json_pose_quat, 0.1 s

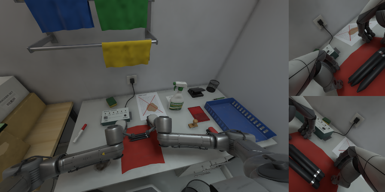R 510 -140 747, 3 0 -100, 99 14 3, 29, tips 15 29 134, 24 73 135, 6 75 135, -11 72 132. L 508 43 747, 4 0 -100, -99 14 -4, 32, tips 15 -27 134, 24 -75 135, 6 -75 135, -11 -73 131. Base. Head -11 43. Camera 134 -17 1413, 72 -15 -68, -20 -98 0
{"right": {"position": [0.510, -0.140, 0.747], "rotation": [0.011, 0.654, 0.756, 0.009], "gripper": 0.029, "thumb": [0.015, 0.029, 0.134], "index": [0.024, 0.073, 0.135], "middle": [0.006, 0.075, 0.135], "ring": [-0.011, 0.072, 0.132]}, "left": {"position": [0.508, 0.043, 0.747], "rotation": [0.013, -0.657, 0.753, -0.013], "gripper": 0.032, "thumb": [0.015, -0.027, 0.134], "index": [0.024, -0.075, 0.135], "middle": [0.006, -0.075, 0.135], "ring": [-0.011, -0.073, 0.131]}, "base": [0.000, 0.000, 0.000], "head": [-0.200, 0.749]}

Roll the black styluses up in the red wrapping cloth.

{"right": {"position": [0.511, -0.140, 0.745], "rotation": [0.012, 0.654, 0.756, 0.010], "gripper": 0.004, "thumb": [0.016, 0.048, 0.129], "index": [0.023, 0.063, 0.133], "middle": [0.006, 0.069, 0.134], "ring": [-0.011, 0.069, 0.132]}, "left": {"position": [0.508, 0.043, 0.745], "rotation": [0.014, -0.658, 0.753, -0.013], "gripper": 0.030, "thumb": [0.015, -0.028, 0.134], "index": [0.025, -0.074, 0.135], "middle": [0.007, -0.074, 0.135], "ring": [-0.011, -0.072, 0.131]}}
